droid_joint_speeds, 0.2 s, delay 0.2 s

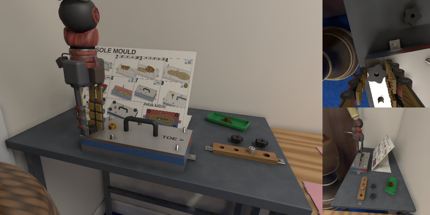R joints -4 4 41 108 0 26 107, 457 34 78, 0 0 -100, 98 -22 0, 33. Torso joints 246. Camera 17 -252 320, 92 19 -35, 21 -98 3

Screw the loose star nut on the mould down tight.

[0.01, 0.02, -0.01, -0.02, 0.03, 0.04, 0.16, 0.67, 0.000]
